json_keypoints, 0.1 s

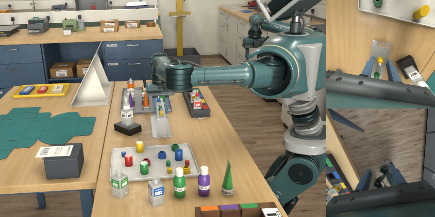R 308 -418 191, 0 0 -100, -82 -58 0, 52. L 478 230 106, 1 0 -100, 82 57 0, 34. Base. Camera -260 1404 650, 49 -79 -36, -86 -52 -2
{"right": {"points": [308.2, -418.1, 310.7, 337.7, -397.2, 190.7, 278.8, -438.7, 190.7]}, "left": {"points": [477.2, 230.0, 225.6, 500.3, 245.0, 105.7, 455.5, 214.1, 105.5]}, "base": [0.0, 0.0, 0.000]}

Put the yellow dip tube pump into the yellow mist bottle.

{"left": {"points": [477.2, 230.1, 225.6, 486.3, 235.4, 105.6, 469.5, 223.8, 105.6]}, "base": [-0.1, 0.0, 0.000]}
